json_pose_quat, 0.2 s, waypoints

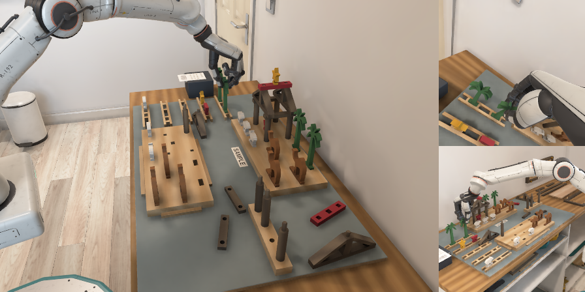R 860 220 143, 0 0 -100, 96 -28 0, 10, tips 22 50 177, 34 81 178, 9 81 178, -14 57 94, -30 56 84. Base. Camera 280 -807 630, 40 74 -54, 88 -48 -1
{"arm": {"position": [0.860, 0.220, 0.143], "rotation": [0.001, 0.799, 0.601, -0.001], "gripper": 0.010, "thumb": [0.022, 0.050, 0.177], "index": [0.034, 0.081, 0.178], "middle": [0.009, 0.081, 0.178], "ring": [-0.014, 0.057, 0.094], "little": [-0.030, 0.056, 0.084]}, "base": [0.000, 0.000, 0.000]}

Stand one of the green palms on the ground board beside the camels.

{"arm": {"position": [0.859, 0.219, 0.151], "gripper": 0.000, "thumb": [0.022, 0.056, 0.175], "index": [0.034, 0.079, 0.177], "middle": [0.009, 0.079, 0.177], "ring": [-0.014, 0.058, 0.093]}}
